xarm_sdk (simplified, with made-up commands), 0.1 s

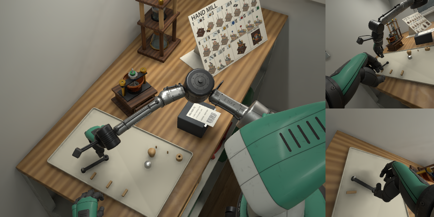R 667 -124 922, 2 1 -100, 76 -65 1, 10, tips 17 29 106, 18 65 108, 6 43 74, -10 40 66, -21 39 60. L 565 85 967, 1 -55 -83, -41 76 -51, 16, tips 15 -32 124, 21 -62 125, 4 -62 125, -13 -63 122, -28 -65 109. Base. Camera 256 473 2004, 16 -61 -78, -97 -25 -1
right.set_servo_cartesian([667.0, -123.8, 922.1, 179.5, -1.1, 49.3])
right.set_gripper_position(88)
right.move_thumb(17.3, 29.3, 106.3)
right.move_index(17.7, 65.1, 108.0)
right.move_middle(6.3, 43.5, 74.2)
right.move_ring(-10.1, 40.4, 66.1)
right.move_little(-21.1, 38.9, 59.7)
left.set_servo_cartesian([564.7, 85.3, 966.8, -148.7, -12.7, -159.4])
left.set_gripper_position(138)
left.move_thumb(15.3, -31.6, 124.3)
left.move_index(21.0, -62.3, 125.0)
left.move_middle(3.8, -62.1, 125.3)
left.move_ring(-12.6, -62.6, 121.6)
left.move_little(-27.8, -65.0, 109.2)
base.move(0.0, 0.0, 0.0)

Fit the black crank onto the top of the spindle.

right.set_servo_cartesian([670.2, -99.3, 909.6, 179.4, -0.8, 49.1])
right.set_gripper_position(90)
right.move_thumb(17.3, 29.1, 106.4)
right.move_middle(6.3, 43.5, 74.4)
right.move_ring(-10.1, 40.4, 66.2)
right.move_little(-21.5, 38.9, 59.8)
left.set_servo_cartesian([564.3, 85.1, 967.6, -148.7, -12.7, -159.4])
left.set_gripper_position(139)
left.move_thumb(15.4, -31.4, 124.3)
left.move_index(21.0, -62.4, 124.8)
left.move_middle(3.9, -62.6, 125.0)
left.move_ring(-12.6, -63.1, 121.7)
left.move_little(-27.8, -64.2, 109.2)
